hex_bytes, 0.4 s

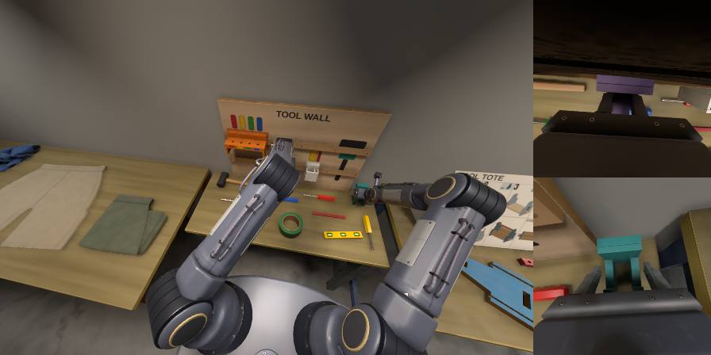R 476 744 523, 12 82 56, 98 0 -21, 78. L 77 666 607, 4 97 25, 98 0 -18, 27. Base. Camera 1547, 0 76 65, 100 0 0

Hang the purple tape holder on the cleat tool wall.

7FE8088918008008004BA800800800800800800FEF800800800
